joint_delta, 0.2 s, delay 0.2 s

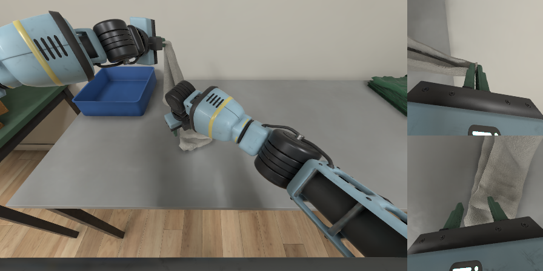R joints 96 -10 -68 49 49 -80 21, 630 86 53, 28 11 -95, 54 -84 6, 56. L joints 126 33 -98 82 -144 37 -22, 770 142 329, 92 -25 -30, 29 -8 95, 5. Torso joints 413. Base. Head 0 49. Camera 189 0 517, 66 0 -75, 0 -100 0

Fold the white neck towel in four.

R490497474478508534507500 L502501500501500500499495 B500500500 E500499
